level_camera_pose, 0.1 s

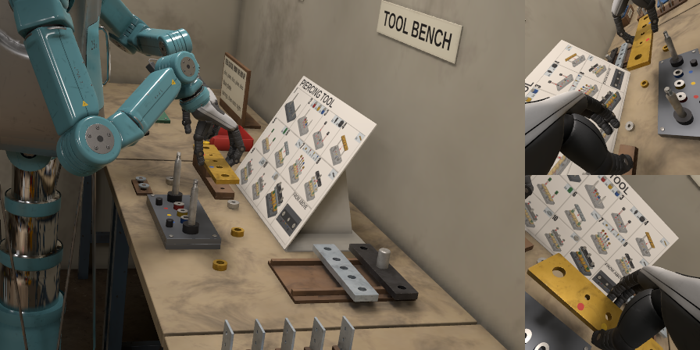R -40 518 1675, 0 100 0, 96 0 28, 44, tips 15 18 124, 23 77 125, 6 77 125. L -95 529 1932, 0 100 -1, -86 0 51, 42, tips 15 -18 124, 24 -75 125, 6 -76 125. Base. Camera 1520, 4 31 95, 99 -12 0
R490629669500600500596500528044t500500500i500500500m500500500 L476632733500600499414500551042t500500500i500500500m500500500 B500500500

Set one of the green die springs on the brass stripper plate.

R481629677500600500596500528029t502529493i499485497m500486496 L481632746500600500410500543043i500500501m500499501
